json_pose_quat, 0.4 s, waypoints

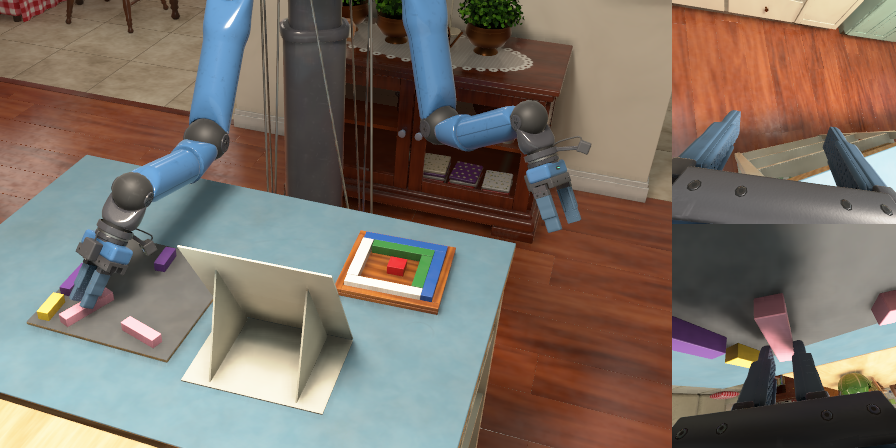R 613 -565 42, 40 -50 -77, 78 63 0, 22. L 599 402 106, 60 22 -77, 62 -74 27, 94. Base. Camera 1862 -331 1031, -81 16 -56, 18 98 2
{"right": {"position": [0.613, -0.565, 0.042], "rotation": [0.306, 0.403, 0.850, -0.146], "gripper": 0.022}, "left": {"position": [0.599, 0.402, 0.106], "rotation": [0.015, 0.867, 0.363, 0.341], "gripper": 0.094}, "base": [0.000, 0.000, 0.000]}

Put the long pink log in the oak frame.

{"right": {"position": [0.612, -0.565, 0.055], "gripper": 0.017}}
